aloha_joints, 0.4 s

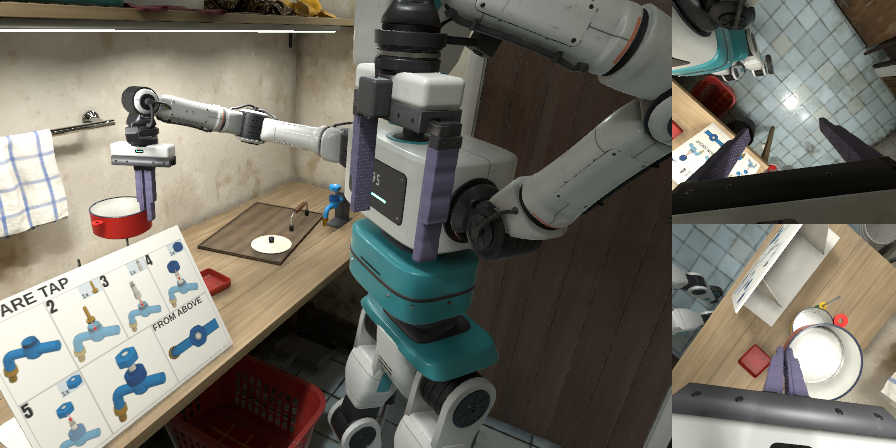R joints 91 55 -73 77 -88 102 -42, 531 -369 259, 6 12 -99, 90 -44 0, 4. L joints 2 138 31 98 -35 106 -151, 312 311 497, 0 0 -100, 0 100 0, 128. Torso joints 395. Base. Camera 584 714 707, -41 -81 -41, -90 43 5
[0.037, 2.408, 0.546, 1.706, -0.613, 1.849, -2.627, 1.00, 1.582, 0.968, -1.270, 1.347, -1.539, 1.776, -0.726, 0.03, 0.395, 0.000, 0.000, 0.000]

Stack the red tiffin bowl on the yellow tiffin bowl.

[0.038, 2.408, 0.546, 1.707, -0.611, 1.850, -2.626, 1.00, 1.559, 0.811, -1.291, 1.209, -1.589, 1.712, -0.720, 0.00, 0.395, 0.000, 0.000, 0.000]
